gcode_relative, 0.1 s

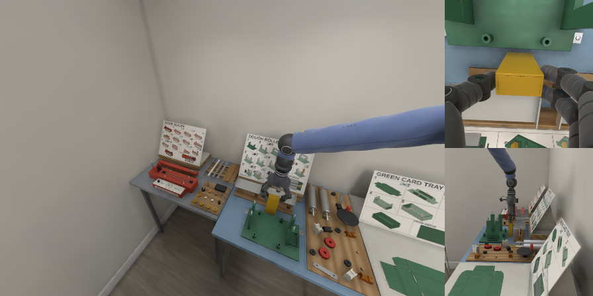R 736 -6 133, -2 0 -100, -1 100 0, 52, tips 0 -37 176, 15 37 178, -15 37 178. Base. Camera 139 33 824, 75 35 -56, 42 -91 0

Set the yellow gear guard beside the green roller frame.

G91 G1 X0.5 Y0.2 Z-0.6 A0.0 B0.0 C0.0 S36.9
M100 (thumb) 0.0 -5.6 1.0
M100 (index) 0.0 3.9 0.9
M100 (middle) 0.0 3.9 0.9
